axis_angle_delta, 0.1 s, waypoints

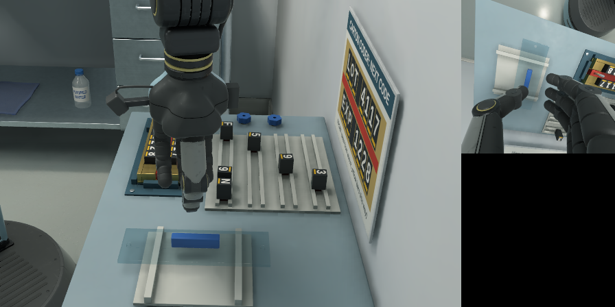R 830 37 117, -6 3 -100, -78 63 6, 32, tips 0 -31 176, 30 24 178, 0 24 178, -30 24 178. Base. Camera 1296 -446 572, -54 66 -52, 77 64 2

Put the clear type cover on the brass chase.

position: 2.1 -1.1 -1.6; rotation: -0.06 0.01 -1.00 8.0; gripper: 2.8; thumb: 0.0 0.5 0.0; index: 0.0 0.0 -0.1; middle: 0.0 0.0 -0.1; ring: 0.0 -0.1 0.0
base: 0.1 0.0 0.0
